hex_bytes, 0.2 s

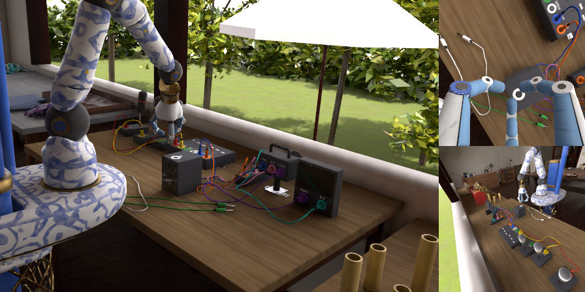R -155 426 1402, -6 94 34, 97 13 -21, 27, tips 0 -22 132, 19 11 133, -19 11 133. Base. Camera 1376, 1 31 95, 100 -5 0

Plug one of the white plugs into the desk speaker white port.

89753F8AA96C718896CEC800800800800800800800800800800800800
